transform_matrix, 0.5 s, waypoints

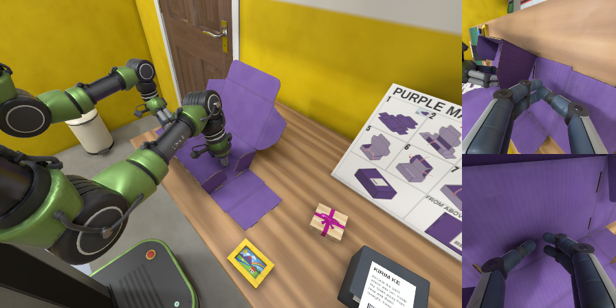R 517 -16 845, 20 39 -90, 5 91 41, 12, tips 0 -15 145, 12 14 147, -12 14 147. L 456 185 858, 5 -74 -67, -6 66 -75, 0, tips 0 5 144, 12 -3 146, -12 -3 146. Base. Camera 247 -448 1371, 42 56 -71, 78 -63 -3
right matrix: -0.979 0.048 0.200 0.517 0.124 0.913 0.390 -0.016 -0.164 0.406 -0.899 0.845; gripper: 0.012; thumb: 0.000 -0.015 0.145; index: 0.012 0.014 0.147; middle: -0.012 0.014 0.147
left matrix: -0.997 -0.058 0.053 0.456 -0.079 0.664 -0.743 0.185 0.008 -0.745 -0.667 0.858; gripper: 0.000; thumb: 0.000 0.005 0.144; index: 0.012 -0.003 0.146; middle: -0.012 -0.003 0.146
base: 0.000 0.000 0.000

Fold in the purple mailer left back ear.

right matrix: -0.980 0.049 0.195 0.516 0.123 0.912 0.390 -0.019 -0.159 0.406 -0.900 0.832; gripper: 0.044; thumb: 0.000 -0.046 0.150; index: 0.012 0.014 0.146; middle: -0.012 0.014 0.146
left matrix: -0.997 -0.060 0.052 0.543 -0.079 0.664 -0.743 0.227 0.010 -0.745 -0.667 0.858; index: 0.012 -0.003 0.145; middle: -0.012 -0.002 0.146
base: 0.000 0.000 -0.001
